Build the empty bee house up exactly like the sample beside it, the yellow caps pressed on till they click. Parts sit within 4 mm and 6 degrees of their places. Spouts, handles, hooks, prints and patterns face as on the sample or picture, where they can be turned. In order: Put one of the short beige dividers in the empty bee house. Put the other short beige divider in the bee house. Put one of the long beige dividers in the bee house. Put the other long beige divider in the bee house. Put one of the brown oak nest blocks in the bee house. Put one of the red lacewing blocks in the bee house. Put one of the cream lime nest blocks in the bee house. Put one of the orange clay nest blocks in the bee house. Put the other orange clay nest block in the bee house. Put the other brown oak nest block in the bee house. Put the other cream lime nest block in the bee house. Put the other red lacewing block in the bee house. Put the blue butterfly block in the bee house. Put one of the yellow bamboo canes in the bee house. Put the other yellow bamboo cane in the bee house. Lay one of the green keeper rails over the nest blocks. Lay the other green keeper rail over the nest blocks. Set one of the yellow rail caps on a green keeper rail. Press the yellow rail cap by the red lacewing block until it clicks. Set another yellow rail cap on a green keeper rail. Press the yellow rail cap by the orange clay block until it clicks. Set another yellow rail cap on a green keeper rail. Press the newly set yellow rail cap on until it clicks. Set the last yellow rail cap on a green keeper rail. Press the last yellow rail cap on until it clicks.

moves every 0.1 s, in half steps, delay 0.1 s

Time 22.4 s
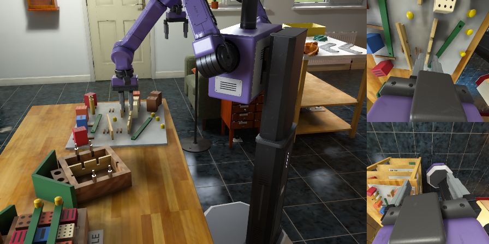C525 R495586690500600500593500536094e579527685 L450629552500600500600500507022e508512556

hold
L501500502
hold
hold
hold
L499510498
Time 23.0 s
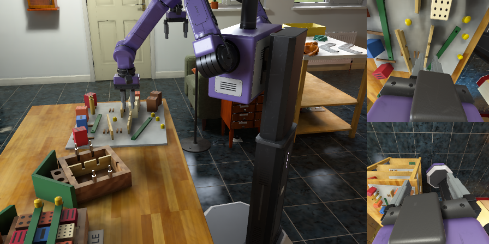C525 R495586690500600500593500536094e579527685 L451629554500600500600500506022e508512556

L499524496
L499546496499498498500
L498562499
L498566501
L500560500
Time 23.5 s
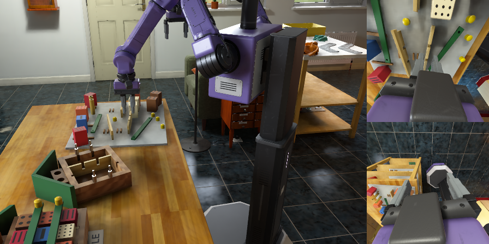C525 R495586690500600500593500536094e579527685 L451637554501600500600499507022e500516557

L500544500
L501530498
L502516499
L502508499
hold
